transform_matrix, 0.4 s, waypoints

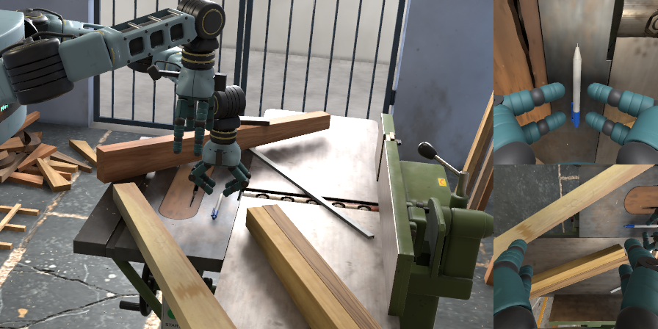R 529 -142 264, 0 0 -100, 0 100 0, 112, tips 19 -66 131, 19 66 131, -19 66 131, -19 -66 131. L 554 111 27, -1 0 -100, 100 0 -1, 21, tips 19 19 109, 19 -18 109, -19 -19 109, -19 19 109. Camera 744 -1552 818, -7 92 -39, 99 11 8
right matrix: -1.000 0.002 -0.001 0.529 0.002 1.000 0.000 -0.142 0.001 0.000 -1.000 0.264; gripper: 0.112; thumb: 0.019 -0.066 0.131; index: 0.019 0.066 0.131; middle: -0.019 0.066 0.131; ring: -0.019 -0.066 0.131
left matrix: -0.001 1.000 -0.006 0.554 1.000 0.001 0.001 0.111 0.001 -0.006 -1.000 0.027; gripper: 0.021; thumb: 0.019 0.019 0.109; index: 0.019 -0.018 0.109; middle: -0.019 -0.019 0.109; ring: -0.019 0.019 0.109

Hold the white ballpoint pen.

right matrix: -1.000 0.002 -0.001 0.529 0.002 1.000 -0.001 -0.142 0.001 -0.001 -1.000 0.264
left matrix: -0.001 1.000 -0.003 0.554 1.000 0.001 0.000 0.111 0.000 -0.003 -1.000 -0.009; gripper: 0.022; index: 0.019 -0.019 0.109
